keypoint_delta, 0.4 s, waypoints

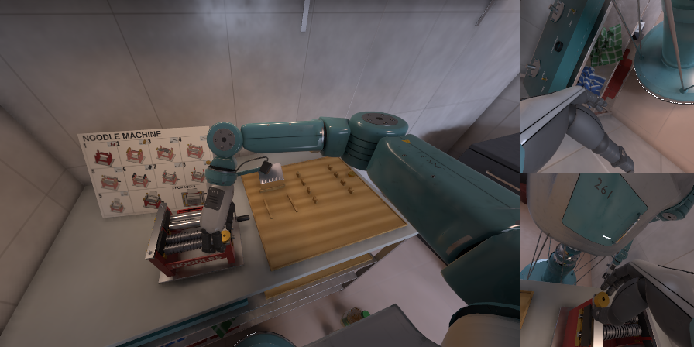R -85 388 197, 0 100 1, -31 1 -95, 34, tips 15 22 124, 24 72 125, 6 72 125. L -308 750 -227, -14 89 -44, 6 -43 -90, 96, tips 15 12 123, 21 -106 124, 4 -106 125. Base. Head -17 43. Camera 1360, 0 69 73, 100 0 0

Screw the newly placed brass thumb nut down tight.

R500500500491501473509500528t500513500i500488500m500489500 L500500500t500500500 B500500500
